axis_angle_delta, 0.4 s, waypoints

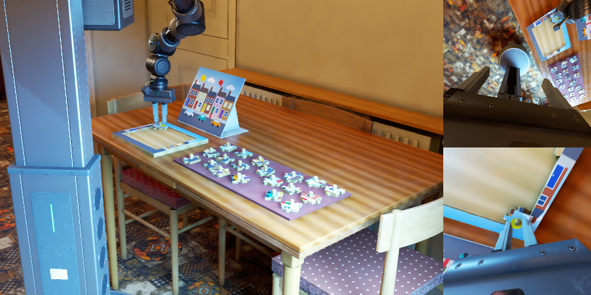R 545 -172 821, 0 -1 -100, 22 98 -1, 22. L 316 28 1257, 0 0 -100, 0 -100 0, 110. Base. Camera -1392 -494 1420, 94 4 -34, 5 -100 1

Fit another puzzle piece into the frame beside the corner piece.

right position: -9.7 -12.2 2.7; rotation: 0.04 1.00 0.01 0.1
left position: -0.1 0.0 0.0; rotation: 0.02 -0.99 0.12 0.1
base: 0.0 0.0 0.0
